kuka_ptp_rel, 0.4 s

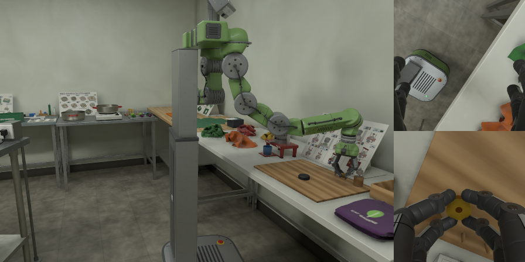R joints 20 18 29 56 134 129 -18, 556 -368 69, 0 0 -100, -67 74 0, 6, tips 19 -11 146, 18 10 145, -18 10 145, -18 -11 146. L joints 100 -11 81 47 111 158 -133, 5 618 201, 0 0 -100, 81 59 0, 126, tips 18 74 147, 18 -74 147, -18 -74 147, -18 74 147. Torso joints 753. Base. Camera -349 -1427 530, 20 96 -22, 98 -21 1

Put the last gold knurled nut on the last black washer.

R: PTP_REL {A1 -8.74, A2 -7.84, A3 13.78, A4 0.05, A5 -8.12, A6 11.34, A7 -27.96}
R: GRIP(0.0)
R: SET_thumb({thumb_x 0.1, thumb_y 2.4, thumb_z -1.5})
R: SET_index({index_x 0.0, index_y -3.5, index_z -1.9})
R: SET_middle({middle_x 0.0, middle_y -3.2, middle_z -1.9})
R: SET_ring({ring_x 0.0, ring_y 4.3, ring_z -2.6})
